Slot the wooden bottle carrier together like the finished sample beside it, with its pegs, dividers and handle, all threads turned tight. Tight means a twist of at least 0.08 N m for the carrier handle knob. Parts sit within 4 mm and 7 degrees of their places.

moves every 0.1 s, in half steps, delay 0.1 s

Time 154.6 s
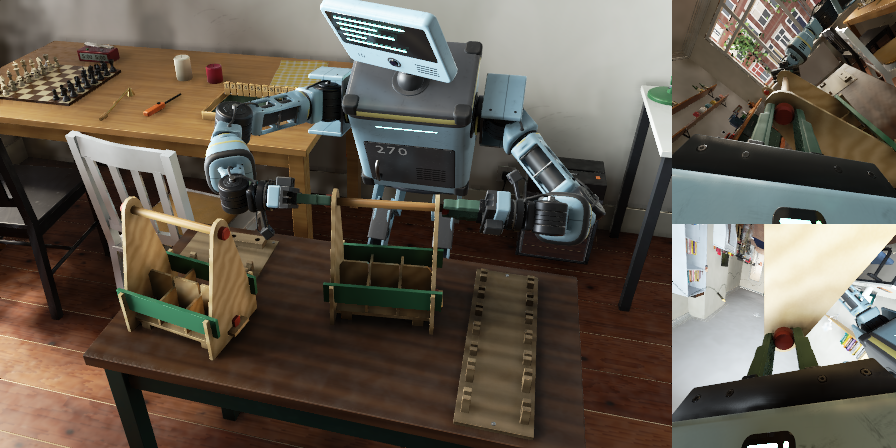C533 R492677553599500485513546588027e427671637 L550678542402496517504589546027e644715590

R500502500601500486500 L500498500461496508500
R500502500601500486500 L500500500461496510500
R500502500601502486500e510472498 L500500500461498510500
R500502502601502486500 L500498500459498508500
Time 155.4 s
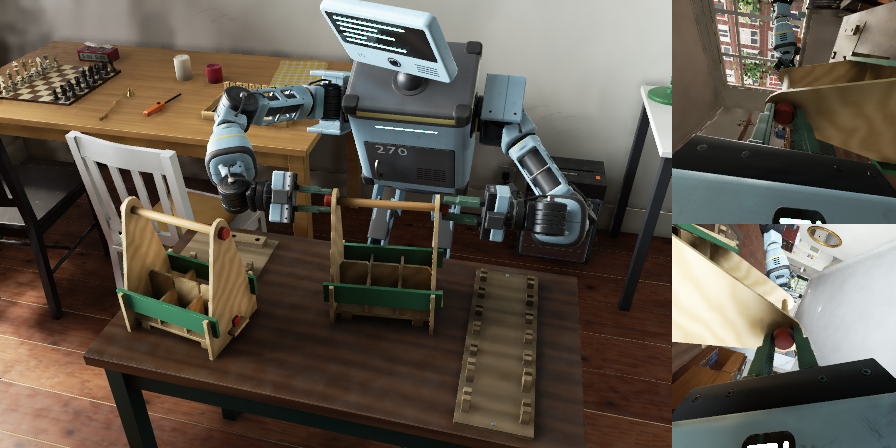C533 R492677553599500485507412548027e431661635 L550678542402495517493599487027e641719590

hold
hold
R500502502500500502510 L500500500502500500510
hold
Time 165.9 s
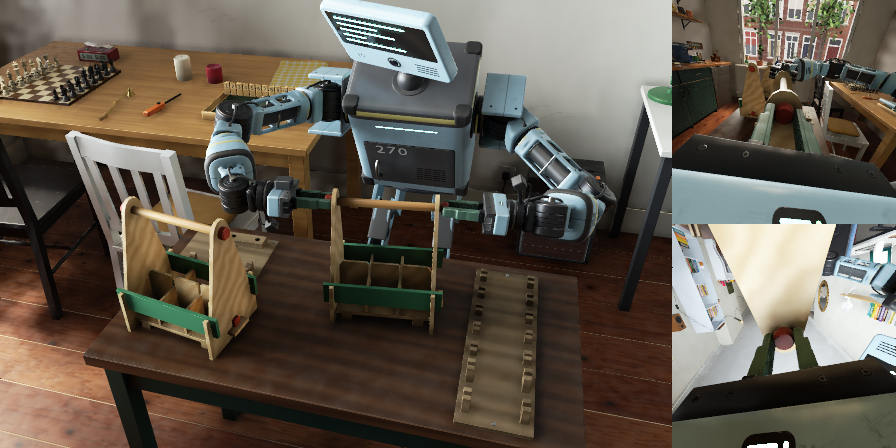C533 R492677553599500485515505599027e427671637 L550678542402495517516523596027e649708590

R500502500520500498500 L500500498480498504500
hold
hold
R500502500510500498500 L500500500490498502500
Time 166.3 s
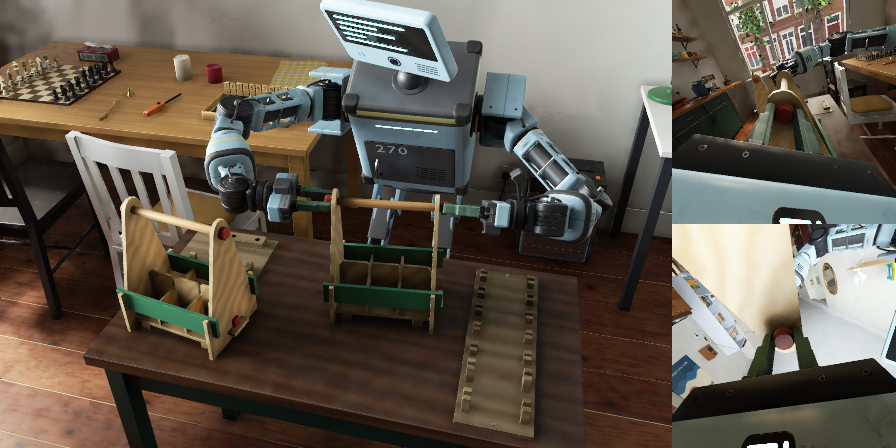C533 R492677553599500485514478597027e428668636 L550678542402495517513548587027e648710590

R500502500518500498500 L500500500480498504500
R500502500522500498500 L500500498478498504500
R500502500522500498500 L500498498478498504500
R500502500522500498500 L500498498478498504500
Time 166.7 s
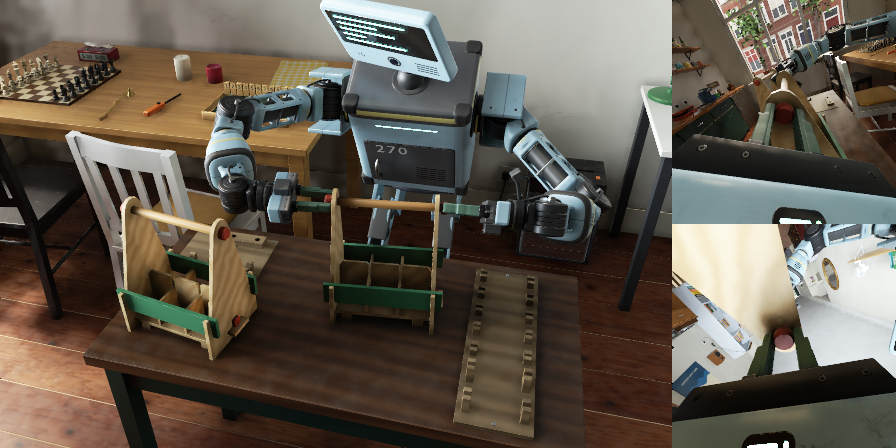C533 R492677553599500485514467593027e428668636 L550678542402495517512558581027e647711590

R500502500522500498500 L500500500478498504500
R500502500524500497500 L500500500478498504500
R500502500524500497500 L500500498476498505500
R500502500522500498500 L500500498476498505500
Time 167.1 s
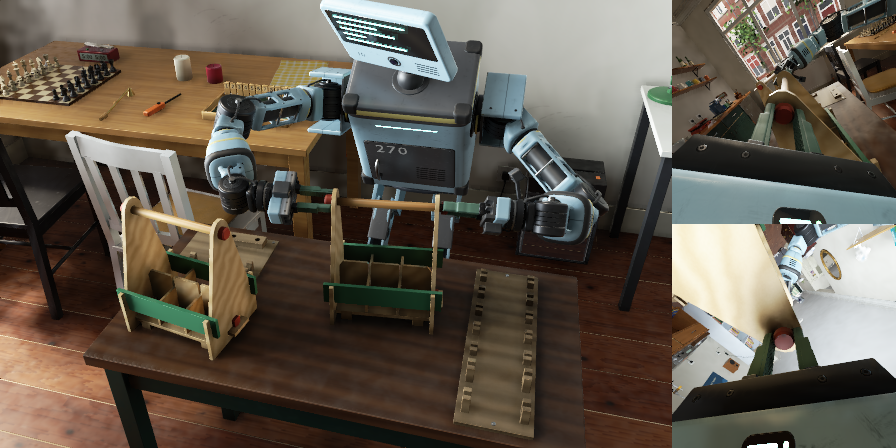C533 R492677553599500486512451586027e428667636 L550678542402495518509571570027e646712590

R500502500522500498500 L500498500478498504500
R500502500522500498500 L500498500478498504500
R500502500522500498500 L500500498478498504500
R500502500518500498500 L500500498484498503500
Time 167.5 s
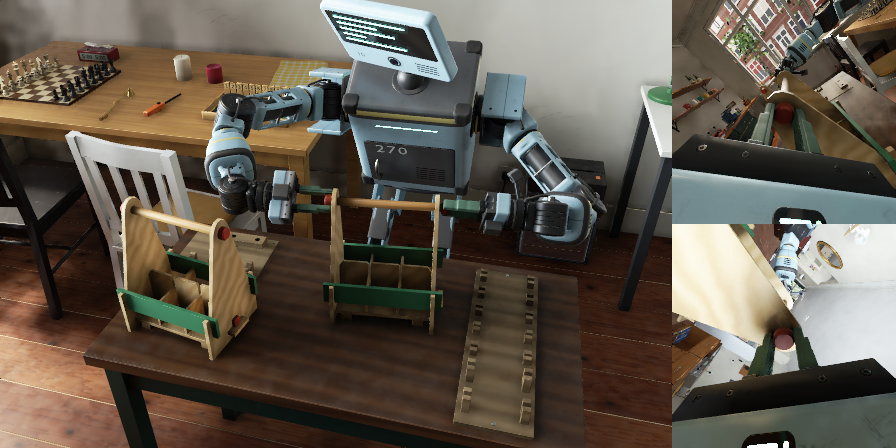C533 R492677553599500486511437577027e429666636 L550678542402496518506582557027e645714590

R500500500512500500500 L500500500488498502500
R500500500508500500500 L500500500492498502500
R500498500506500499500 L500500500492498502500
R500498500508502498500e502488502 L500498500492500502500
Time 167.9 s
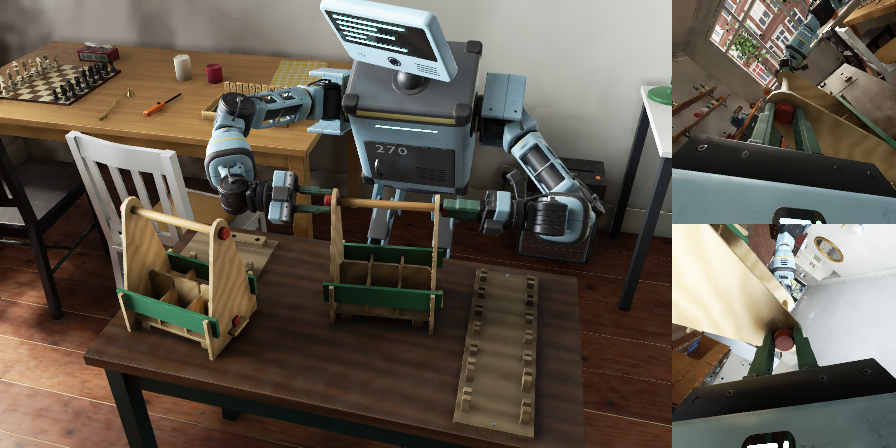C533 R492678553599500486510430570027e429666636 L550679542402496517504587549027e644714590

R500500500508502498500e500492502 L500500500492500502500
R500500500508500500500e502496500 L500500500492500502500
R500500500508500500500 L500498500492498502500
R500500500498500500500 L500500500502500500500
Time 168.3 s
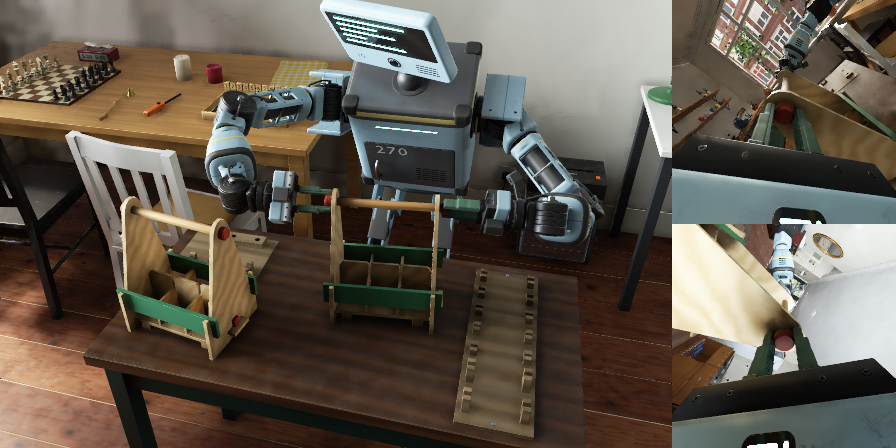C533 R492678553599500486510426566027e429664636 L550679542402496517504590544027e644715590

hold
hold
R500500500
hold
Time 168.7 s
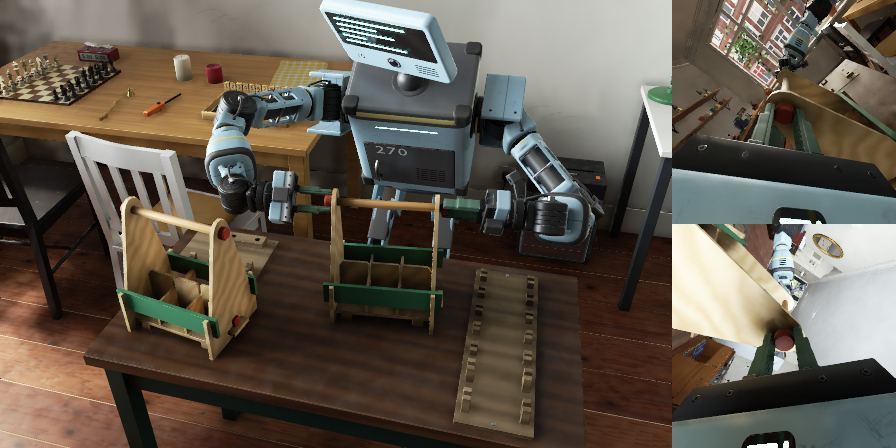C533 R492678553599500486510426567027e429665636 L550679542402496517504590544027e644715590

L500500500494500501500
L500500500480500504500
L500500500476500503500
L500500500484498503500
hold
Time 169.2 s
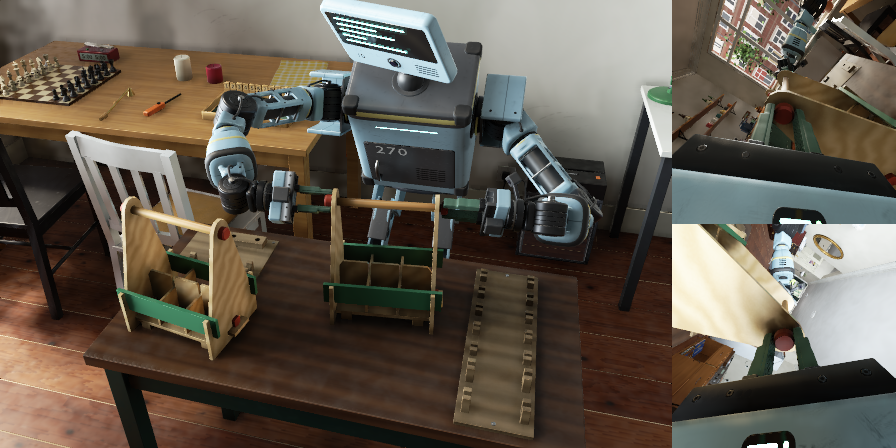C533 R492678553599500486510427568027e429665636 L550679542402496518502594534027e643716590

hold
R502500500 L502500500500500500500
hold
R504500499 L504500499
R504500499 L504500499
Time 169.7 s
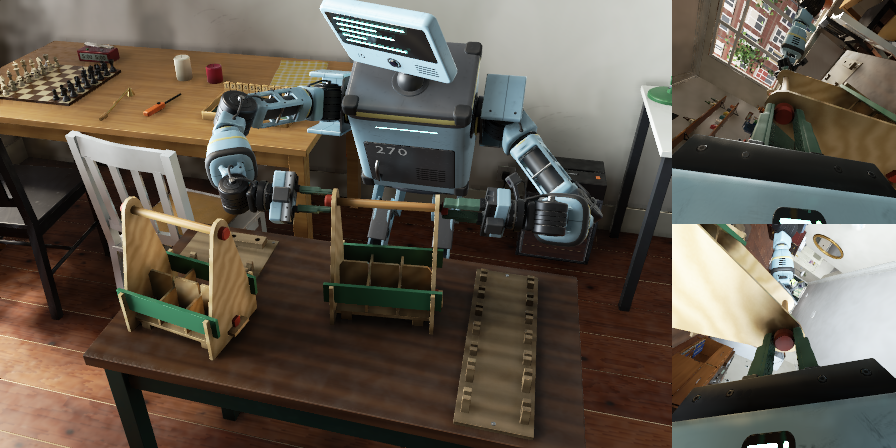C533 R492678553599500486510427567027e429665636 L550679542402496517501595532027e643716590

R504500499 L504500499
hold
hold
hold
R502500500500500500529 L502500500500500500529
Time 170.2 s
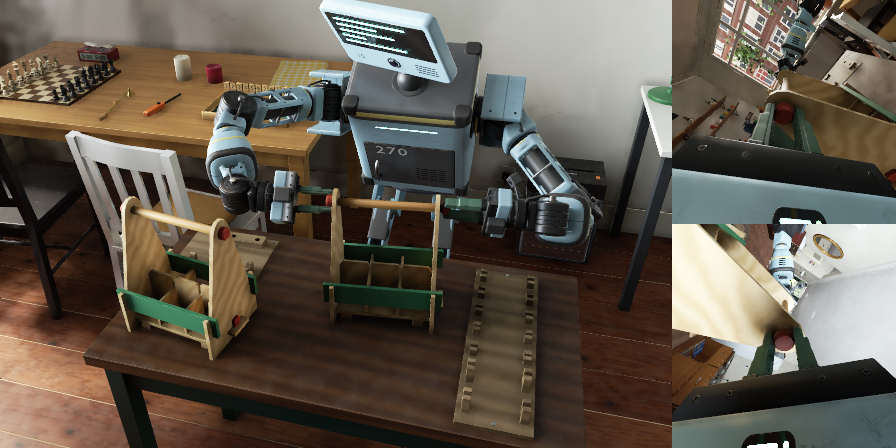C533 R492678553599500486510427567027e430665636 L551679542402496517501595532027e644716590

hold
hold
hold
hold
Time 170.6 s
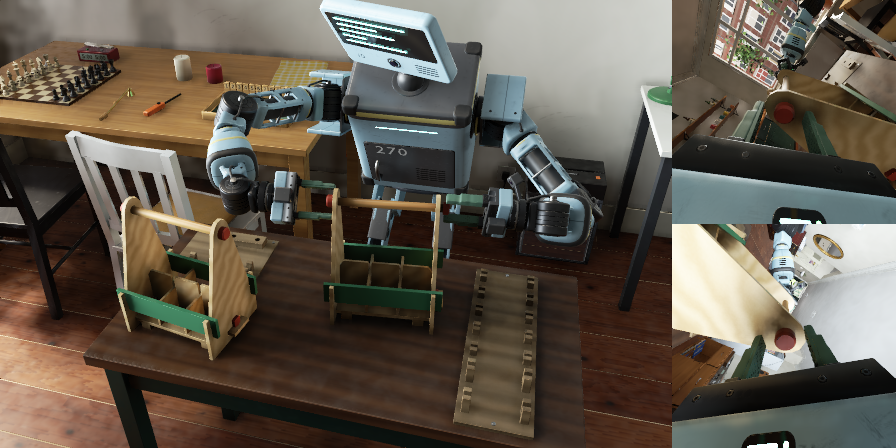C533 R493678553599500486510427567056e430665636 L551679542402496517501595533056e644716590

hold
R486500503 L514500497
R462500505 L538500495
R438492508 L562496492
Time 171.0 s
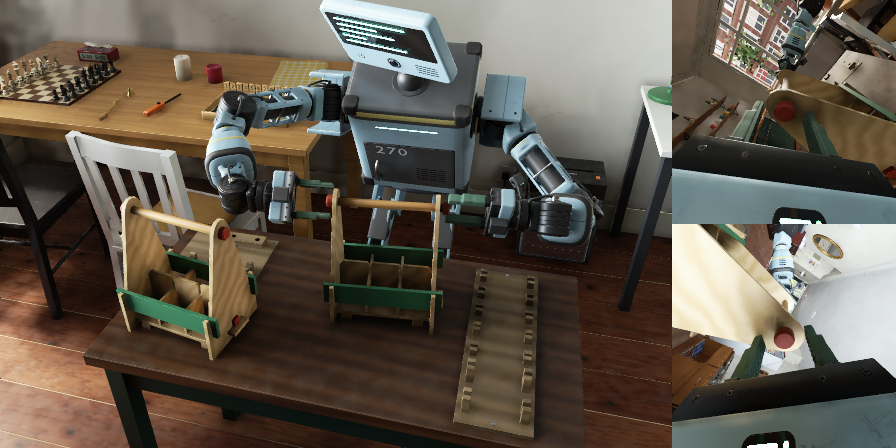C533 R490678553599500486510427567056e429665636 L553679541402496517501595532056e644716590

R424480509 L573486490
R426472508 L573476490
R440472508 L559474490
R462480505 L538480495
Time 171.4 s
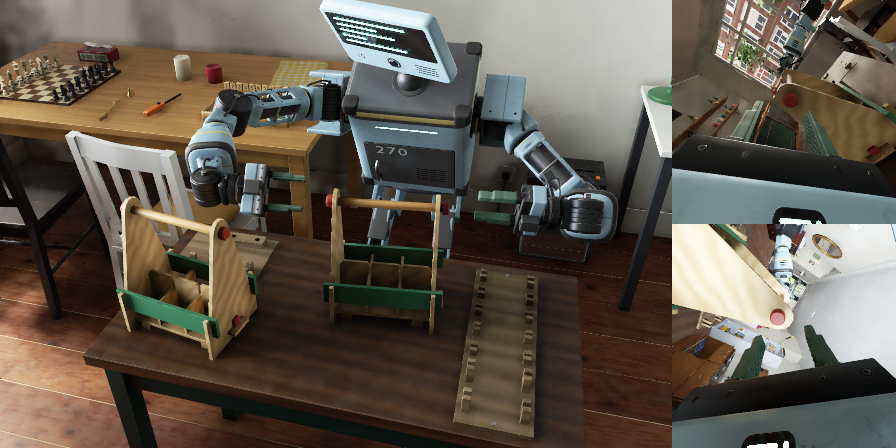C533 R475673555599500486510427567056e426665639 L569675539402496517501595532056e650714592

R484492501
L502498500
hold
hold
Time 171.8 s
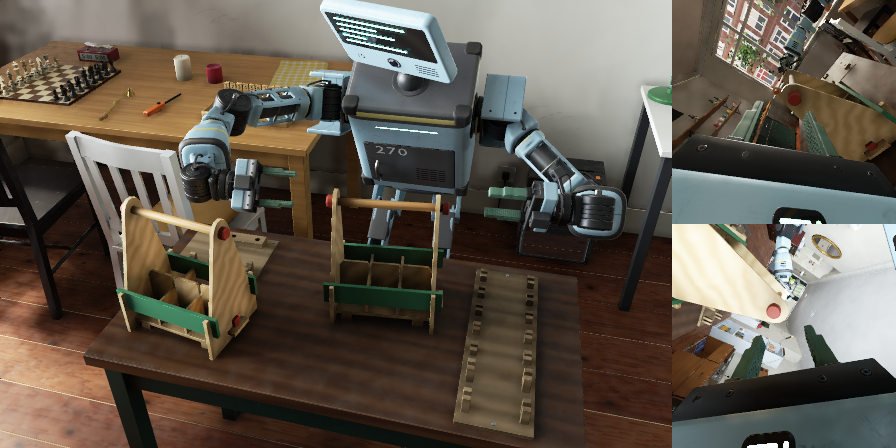C533 R472671556599501486510427567056e426665640 L572673538402496517501595532056e652712593

hold
hold
R500500500
hold
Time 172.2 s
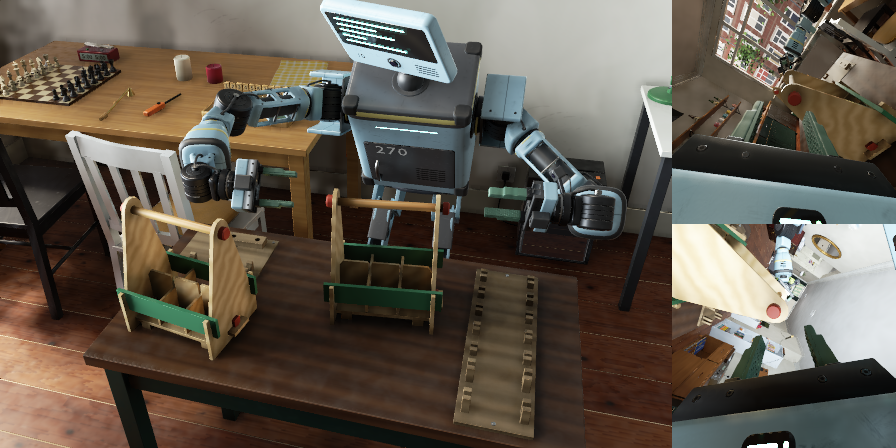C533 R472671556599500486510427567056e426665640 L572673538402496517501595532056e652712593

hold
hold
hold
hold
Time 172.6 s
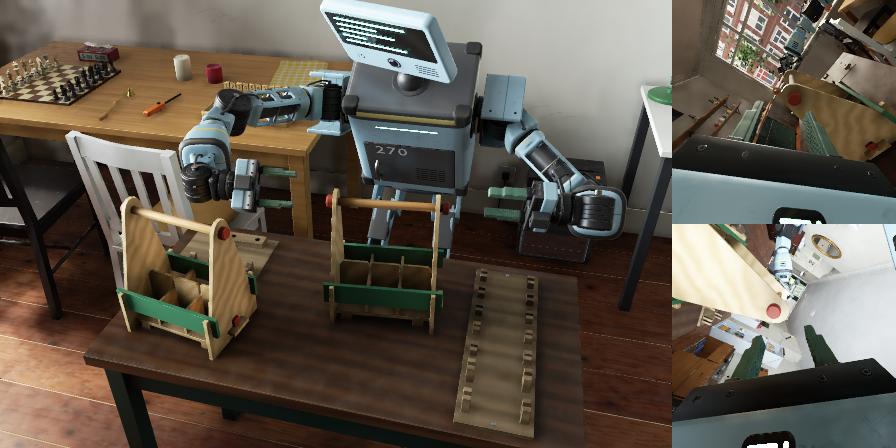C533 R472671556599500486510427567056e426665640 L572673538402496517501595532056e652712593

done
